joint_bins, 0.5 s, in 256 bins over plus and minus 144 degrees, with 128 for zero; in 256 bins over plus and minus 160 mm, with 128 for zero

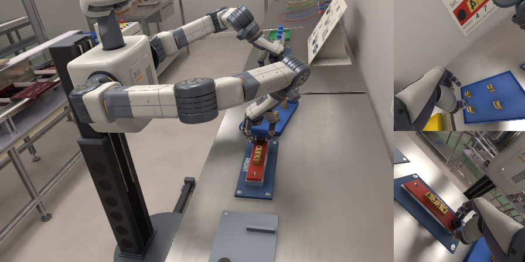R joints 96 13 -101 66 122 -112 -138, 523 -81 58, 2 0 -100, -98 -22 -2, 33, tips 15 23 124, 24 71 126, 6 71 125, -10 40 66, -21 40 59. L joints 100 50 -83 116 68 -85 65, 542 178 161, 0 0 -100, -100 1 0, 22, tips 15 -21 124, 15 -73 125, 6 -43 74, -10 -40 66, -21 -39 60. Torso joints 653. Base. Camera 639 -942 612, -30 81 -51, 95 27 -14

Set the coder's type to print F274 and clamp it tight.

131 125 124 131 122 126 110 88 128 128 128 128 128 128 128 128 128 128 128 128 128 128 128 128 128 128 128 128 128 128 58 128 128 128 128 128 128 128 128 128 128 128 128 128 128 128 128 128 128 128
